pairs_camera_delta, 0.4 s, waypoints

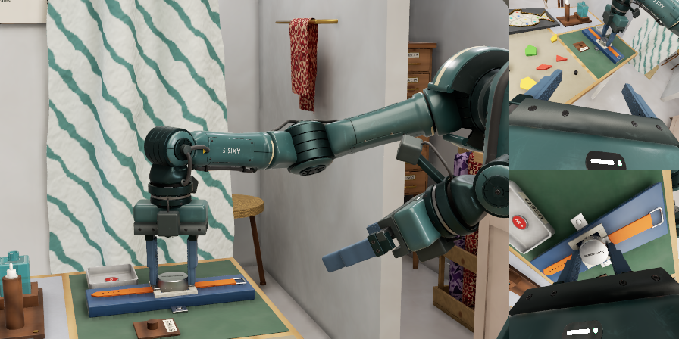R -130 170 1209, 0 98 19, 100 0 -2, 49. L 128 94 947, -70 37 60, 56 -24 80, 110. Base. Camera 433, -1 -98 -19

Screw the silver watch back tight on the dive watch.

R: position x=-1 y=+0 z=+0 rotation rx=-0.4 ry=+0.5 rz=+0.5 grip=+15 | L: position x=+0 y=+0 z=+0 | base forward=+0 left=+0 turn_left=+0.0
